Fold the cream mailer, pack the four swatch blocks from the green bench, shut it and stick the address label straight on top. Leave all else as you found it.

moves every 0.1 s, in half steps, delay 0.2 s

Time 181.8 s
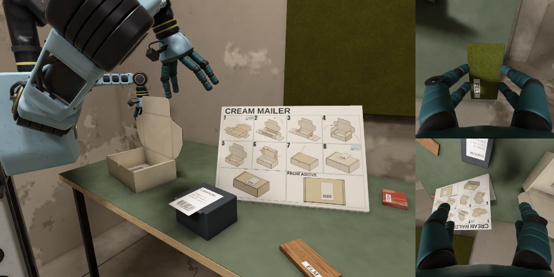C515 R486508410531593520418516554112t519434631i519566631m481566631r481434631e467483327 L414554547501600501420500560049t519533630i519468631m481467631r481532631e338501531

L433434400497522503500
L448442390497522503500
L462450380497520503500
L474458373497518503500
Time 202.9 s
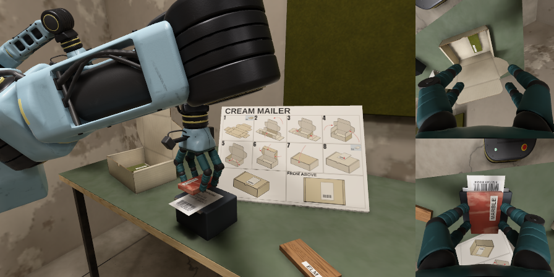C515 R485562383500600500431500572049t519468630i519533631m481532631r481467631e495495307 L397507464526593528460484590077t519547631i519453631m481453631r481547631e315488462

B488530484
B491522488
B495513493
hold
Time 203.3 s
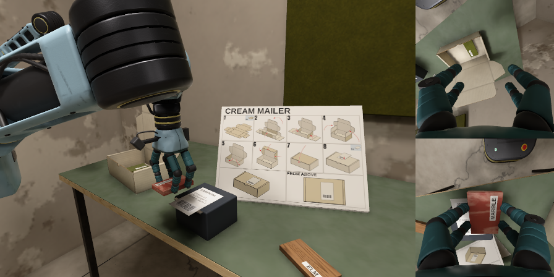C515 R472562383500600500435500576049t519468630i519533631m481532631r481467631e479495307 L389508469527593526465484592077t519547631i519453631m481453631r481547631e308488471

hold
R483500536 B500500500
R457498579
R439496611
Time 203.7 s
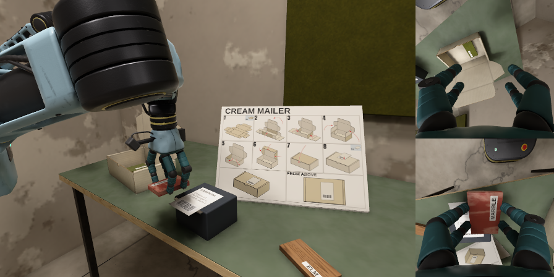C515 R472562383500600500435500576049t519468630i519533631m481532631r481467631e477495307 L389507469527593526465484592077t519547631i519453631m481453631r481547631e307488471

R435498621
R436498620e490476637
R438498619e479480633
R437498617
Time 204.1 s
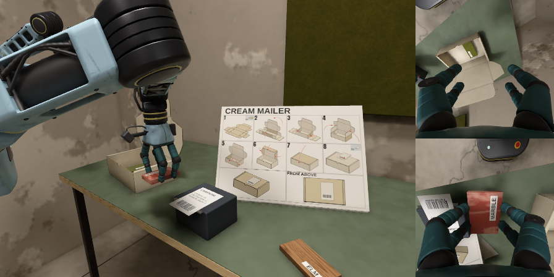C515 R463562401500600499435501576049t519468630i519533631m481532631r481467631e479490325 L389507469527593526465484592077t519547631i519453631m481453631r481547631e307488471

R437498617
R436498620
R438498619
R438498619
